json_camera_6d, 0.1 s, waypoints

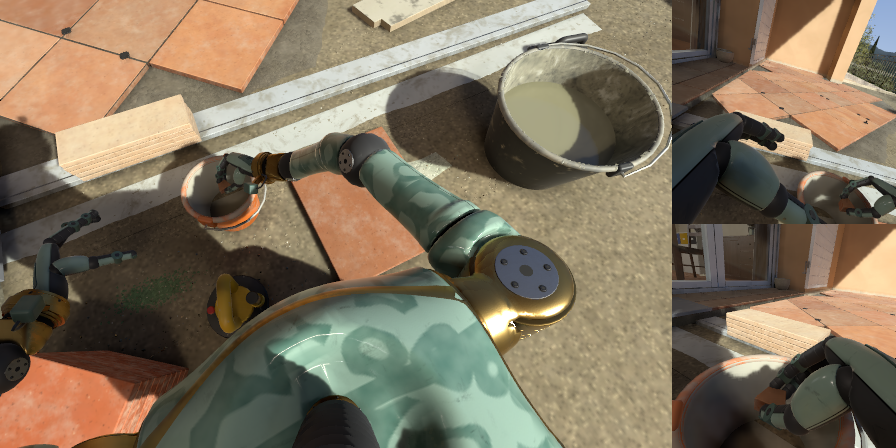R -256 -93 680, -62 53 57, -58 -81 13, 15, tips 13 24 104, 18 51 106, 3 52 105. L -358 18 470, 55 -45 70, 77 61 -21, 81, tips 13 10 103, 18 -89 104, 3 -89 105. Camera 738, 0 -36 -93
{"right": {"position": [-0.256, -0.093, 0.680], "rotation": [-0.530, 0.249, -0.810, -0.576, -0.808, 0.129], "gripper": 0.015, "thumb": [0.013, 0.024, 0.104], "index": [0.018, 0.051, 0.106], "middle": [0.003, 0.052, 0.105]}, "left": {"position": [-0.358, 0.018, 0.470], "rotation": [0.331, -0.653, -0.681, 0.765, 0.608, -0.212], "gripper": 0.081, "thumb": [0.013, 0.010, 0.103], "index": [0.018, -0.089, 0.104], "middle": [0.003, -0.089, 0.105]}}

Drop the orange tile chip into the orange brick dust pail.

{"right": {"position": [-0.255, -0.093, 0.681], "rotation": [-0.532, 0.248, -0.809, -0.574, -0.808, 0.130], "gripper": 0.001, "thumb": [0.014, 0.033, 0.102], "index": [0.018, 0.045, 0.104], "middle": [0.003, 0.049, 0.104]}, "left": {"position": [-0.357, 0.018, 0.469], "rotation": [0.332, -0.653, -0.681, 0.765, 0.608, -0.211], "gripper": 0.081, "thumb": [0.013, 0.010, 0.103], "index": [0.018, -0.089, 0.104], "middle": [0.003, -0.089, 0.105]}}
